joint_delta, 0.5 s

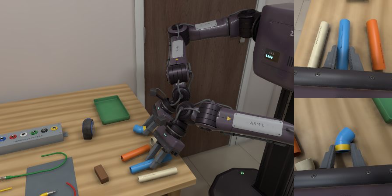R joints 77 38 -97 96 -63 -52 -19, 594 -189 819, 62 -24 -75, -36 -93 0, 31. L joints 48 11 -59 74 -27 -64 -97, 661 -15 818, 66 -2 -75, -3 -100 0, 24. Torso joints 681. Camera 957 535 1407, -40 -78 -48, -89 46 0

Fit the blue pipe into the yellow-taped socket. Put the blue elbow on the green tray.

R536569483557593569365469 L483516580546403539449476
